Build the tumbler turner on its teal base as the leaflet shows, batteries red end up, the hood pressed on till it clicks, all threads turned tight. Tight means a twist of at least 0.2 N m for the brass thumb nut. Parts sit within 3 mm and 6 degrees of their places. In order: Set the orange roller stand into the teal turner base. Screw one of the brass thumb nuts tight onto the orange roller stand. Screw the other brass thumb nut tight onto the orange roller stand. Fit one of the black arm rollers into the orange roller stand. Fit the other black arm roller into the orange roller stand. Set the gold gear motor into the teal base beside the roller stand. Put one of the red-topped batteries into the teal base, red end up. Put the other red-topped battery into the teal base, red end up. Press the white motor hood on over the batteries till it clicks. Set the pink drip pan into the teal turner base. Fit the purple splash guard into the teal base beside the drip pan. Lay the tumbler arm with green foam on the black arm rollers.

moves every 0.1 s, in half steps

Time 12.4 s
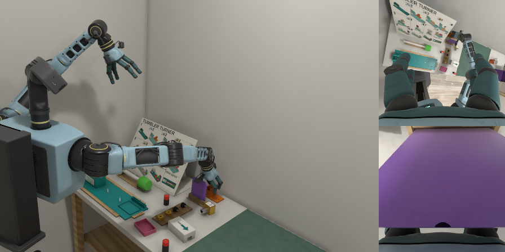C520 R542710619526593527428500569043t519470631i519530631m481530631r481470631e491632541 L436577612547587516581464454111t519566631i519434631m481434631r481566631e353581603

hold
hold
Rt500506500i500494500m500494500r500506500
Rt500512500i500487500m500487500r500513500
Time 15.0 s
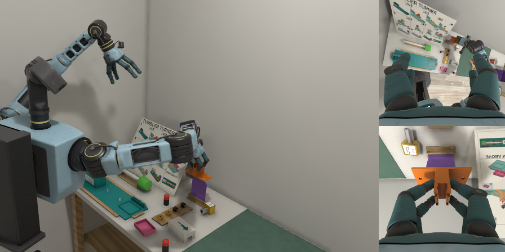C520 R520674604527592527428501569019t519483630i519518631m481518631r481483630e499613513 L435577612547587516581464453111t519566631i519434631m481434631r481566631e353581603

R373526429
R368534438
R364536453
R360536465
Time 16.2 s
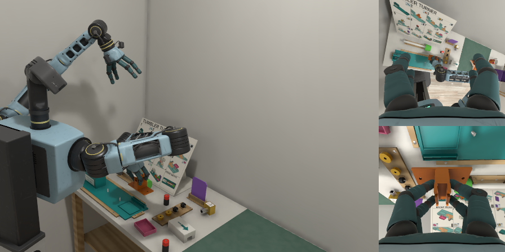C520 R454691593527592527428501569019t519483630i519518631m481518631r481483630e494613533 L435577612547587516581465453111t519566631i519434631m481434631r481566631e353581603

R359534532
R365532534
R380528531e419520601
R401522527e430518577
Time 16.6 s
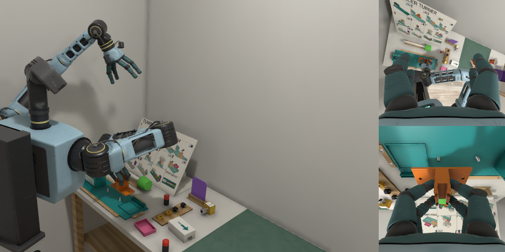C520 R432696599527593527428501569019t519483630i519518631m481518631r481483630e481617554 L435577613547587516581465454111t519566631i519434631m481434631r481566631e353581603

R432514518
R460508509
R482504504
hold
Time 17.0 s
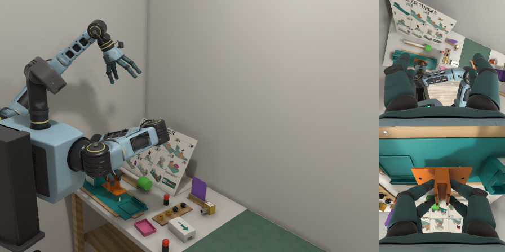C520 R423698601526593527428500569019t519483630i519518631m481518631r481483630e475619561 L435577612547587516581464453111t519566631i519434631m481434631r481566631e353581603

hold
hold
Rt500522489i500463477m500463477
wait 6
R501500498
hold
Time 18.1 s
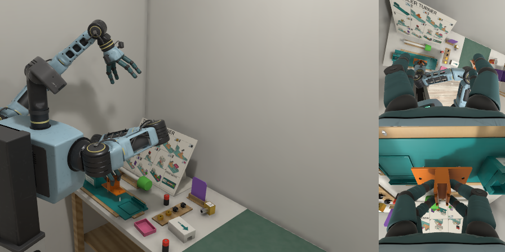C520 R423699602526593527428500569019t519483630i519518631m481518631r481483630e475619561 L435577612547587516581464453111t519566631i519434631m481434631r481566631e353581603

hold
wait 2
R498502499
R498504499500498500500
R498508499
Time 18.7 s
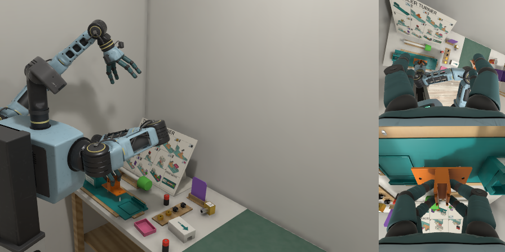C520 R424699602526593527428500569019t519483630i519518631m481518631r481483630e475619560 L435577612547587516581464453111t519566631i519434631m481434631r481566631e353581603

R500512497
R500514497
R500514497
R498514499
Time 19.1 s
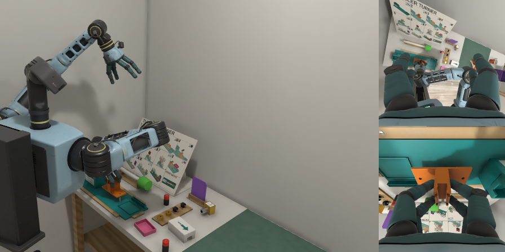C520 R424701602526593527427500568019t519483630i519518631m481518631r481483630e475620561 L435577612547587516581464453111t519566631i519434631m481434631r481566631e353581603

R498512499
R498512499
R498514499
R498514499
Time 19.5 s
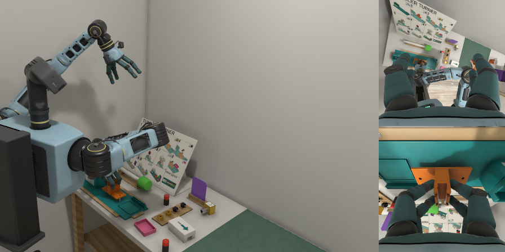C520 R424704602526593527427500568019t519483630i519518631m481518631r481483630e474622561 L435577612547587516581464453111t519566631i519434631m481434631r481566631e353581603

R498514499
R497514498
R498514499
R498514499
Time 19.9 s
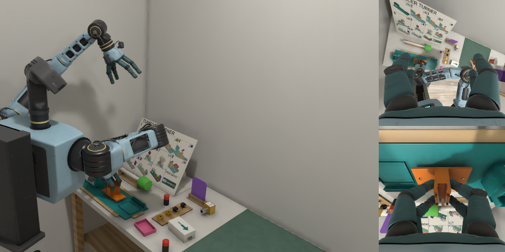C520 R424706602526593527427500568019t519483630i519518631m481518631r481483630e474623561 L435577612547587516581464453111t519566631i519434631m481434631r481566631e353581603

R498512499t500522490
R498512499
R500512497
hold
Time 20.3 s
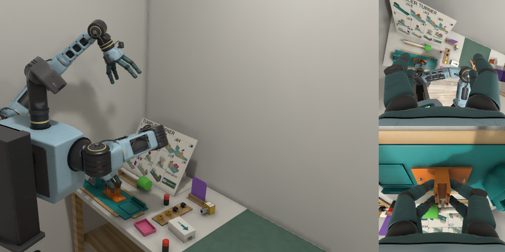C520 R424709602526593527427500568019t519483630i519518631m481518631r481483630e474625562 L435577612547587516581464453111t519566631i519434631m481434631r481566631e353581603

hold
R498500499
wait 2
Rt500511496i500479491m500479491r500519492
Rt500501500i500501500m500501500r500501500
Rt500498500i500502500m500502500r500498500
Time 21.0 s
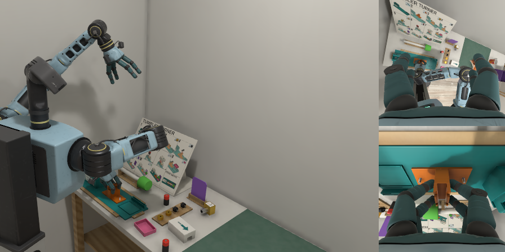C520 R424709602525593527427500568021t519482630i519519631m481519631r481482631e474625562 L435577612547587516581464453111t519566631i519434631m481434631r481566631e353581603

Rt500496500i500504500m500504500r500496500
Rt500494500i500505500m500505500r500494500
Rt500493500i500506500m500506500r500493500
Rt500496500i500504500m500504500r500495500
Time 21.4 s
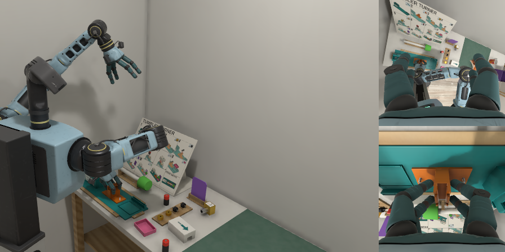C520 R424709602526593527427500568032t519476630i519524631m481524631r481476631e474625562 L435577612547587516581464453111t519566631i519434631m481434631r481566631e353581603

Rt500498501r500498500
hold
hold
R498476499
R501450498
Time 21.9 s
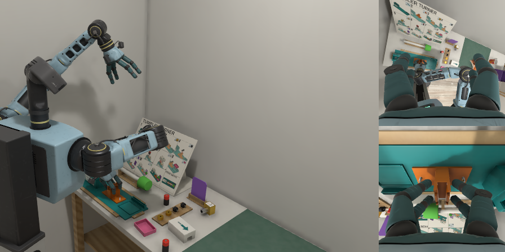C520 R424707602526593527427500568036t519474631i519526631m481526631r481474631e474625562 L435577613547587516581464453111t519566631i519434631m481434631r481566631e353581603

R512420497e520448480
R531406493t500499500m500501500r500499500e533442465
R564418489496500502500
R595444485494500505500
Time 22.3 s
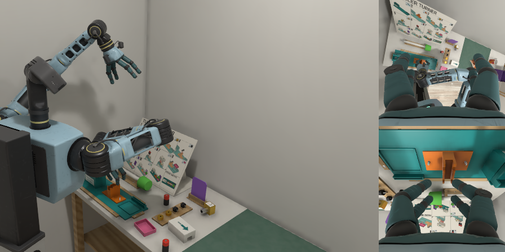C520 R430694601525593527427500568037t519473631i519526631m481527631r481474631e479616556 L435577613547587516581464453111t519566631i519434631m481434631r481566631e353581603

R619478484491500508500
R628504478491500508500
R628522465489498507500e565510391
R622530453491498505500e554512388
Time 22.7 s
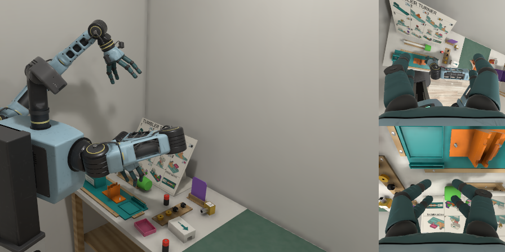C520 R448694598520595522426500568037t519473631i519526631m481527631r481473631e492616539 L436577612547587516581464453111t519566631i519434631m481434631r481566631e353581603

R615532440491498505500e547516384
R609532428492500507500e537522377
R602532417492500507500
R596534412492500507500
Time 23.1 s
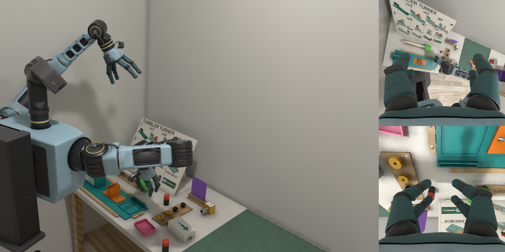C520 R469700585515597518426499567037t519473631i519526631m481527631r481473631e499619518 L435577612547587516581464453111t519566631i519434631m481434631r481566631e353581604

R590532408491500505500e508540369
R582530407491500505500
R569524417492500504500
R554520430493500502500
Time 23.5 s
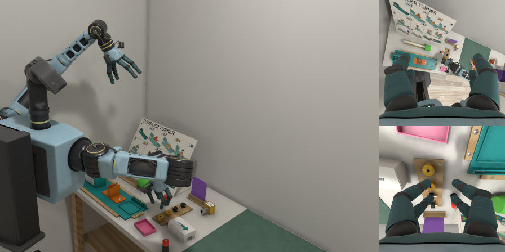C520 R481705572512598514426499567037t519473631i519526631m481527631r481473631e499625496 L436577612547587516581464453111t519566631i519434631m481434631r481566631e353581603

R536512454496500502500
R519508472
R507502488497500500500
hold
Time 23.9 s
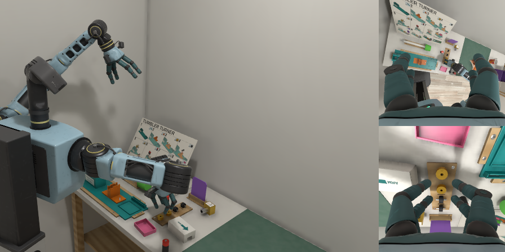C520 R486707566510599512425500567037t519473631i519526631m481527631r481473631e498627489 L435577612547587516581464453111t519566631i519434631m481434631r481566631e353581603

hold
R498498499
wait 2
R497516500
R496534502
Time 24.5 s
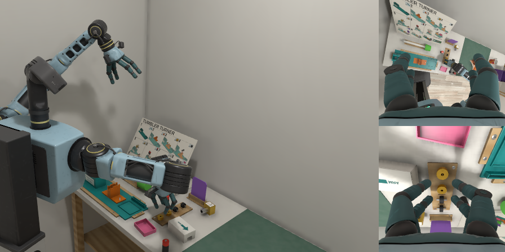C520 R486707566511599511425500567037t519473631i519526631m481527631r481473631e498627490 L435577612547587516581464453111t519566631i519434631m481434631r481566631e353581603

R494546501
R496546499
R497536498
R497524498
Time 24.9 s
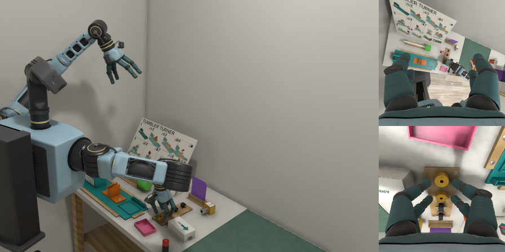C520 R486715566511599511425500567037t519473631i519526631m481527631r481473631e498628493 L436577612547587516581464453111t519566631i519434631m481434631r481566631e353581603

hold
hold
hold
Rt500506500i500494500m500494500r500505500
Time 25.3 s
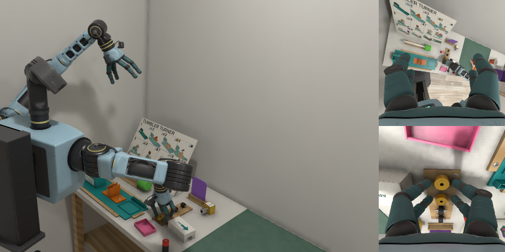C520 R486716566511599511425500567037t519473631i519526631m481527631r481473631e499628494 L435577612547587516581464453111t519566631i519434631m481434631r481566631e353581603

Rt500512500i500488500m500488500r500512500
Rt500512500
Rt500504499i500495499m500495499r500505499
Rt500509496i500484494m500487495r500513495
